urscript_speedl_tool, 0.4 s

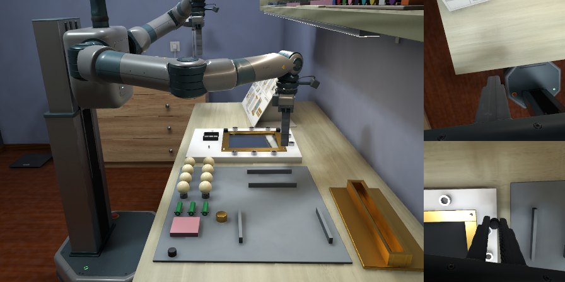R 231 432 1106, 0 100 0, -23 0 -97, 17. L -64 210 1751, 0 100 0, -5 0 -100, 0. Base. Camera 512, -1 36 93, 100 3 0

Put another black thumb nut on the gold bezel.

speedl(in_tool([0.007, -0.075, 0.054, 0.00, 0.00, -0.48]), a=5) # right
rq_move(237) # right
speedl(in_tool([0.000, -0.002, 0.000, 0.00, 0.00, 0.00]), a=5) # left
rq_move(255) # left
set_base([0.000, 0.000, 0.000])
